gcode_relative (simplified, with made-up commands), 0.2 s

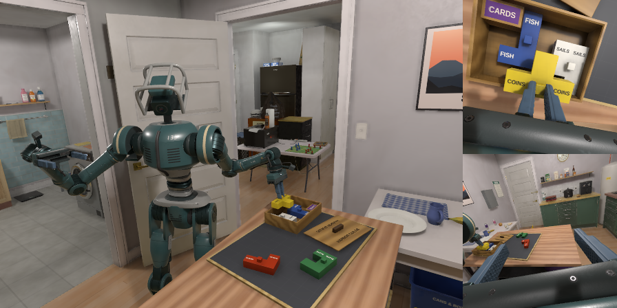R 441 -192 428, 17 98 -7, 98 -17 3, 110. L -60 520 122, 10 20 -98, 90 -44 0, 16. Base. Camera 1217 635 685, -93 -26 -26, -26 97 -5

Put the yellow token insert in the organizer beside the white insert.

T2 G91 G1 X-0.3 Y0.1 Z-3.5 A0.0 B0.5 C0.1 S7.6
